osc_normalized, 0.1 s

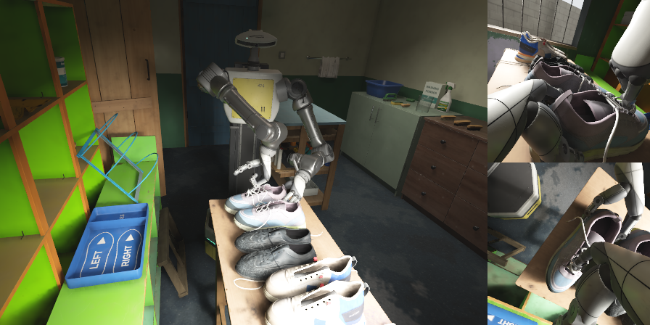R 652 -59 331, 11 -82 -57, 0 57 -82, 60, tips 10 0 134, 16 105 135, 7 47 80, -11 43 71. L 647 79 237, 6 -77 -63, -100 -7 -2, 66, tips 11 -7 134, 28 -89 135, 9 -90 135, -10 -93 131. Base. Camera 1611 -123 869, -90 6 -43, 4 100 5

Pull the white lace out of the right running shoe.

[0.001, -0.005, -0.023, 0.103, 0.005, 0.005, 0.17, 0.000, 0.000, 0.000, 0.000, 0.000, 0.000, 0.000, 0.000, 0.000, 0.000, 0.000, 0.000, 0.000, 0.000, 0.000, 0.000, 0.000, 0.000, 0.01, 0.000, 0.000, 0.000, 0.000, 0.000, 0.000, 0.000, 0.000, 0.000, 0.000, 0.000, 0.000, 0.000, 0.000, 0.000]
